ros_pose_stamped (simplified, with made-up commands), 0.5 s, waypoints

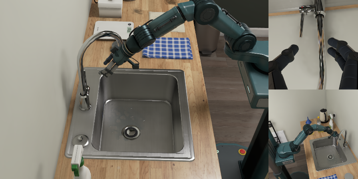R 733 56 1128, 67 -5 -74, 7 100 0, 49, tips 0 -32 121, 10 31 124, -10 32 124. Camera 608 1094 2031, 0 -71 -70, -100 -2 2
pose: {position: {x: 0.7334, y: 0.0564, z: 1.1281}, orientation: {x: 0.032, y: 0.931, z: -0.015, w: 0.362}}
gripper: {position: 0.0492}
thumb: {thumb_x: 0.0000, thumb_y: -0.0324, thumb_z: 0.1212}
index: {index_x: 0.0097, index_y: 0.0308, index_z: 0.1237}
middle: {middle_x: -0.0097, middle_y: 0.0315, middle_z: 0.1242}

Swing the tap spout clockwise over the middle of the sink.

pose: {position: {x: 0.6802, y: 0.0580, z: 1.2025}, orientation: {x: -0.048, y: 0.952, z: -0.020, w: 0.301}}
gripper: {position: 0.0476}
thumb: {thumb_x: 0.0000, thumb_y: -0.0310, thumb_z: 0.1227}
index: {index_x: 0.0097, index_y: 0.0298, index_z: 0.1237}
middle: {middle_x: -0.0097, middle_y: 0.0306, middle_z: 0.1242}
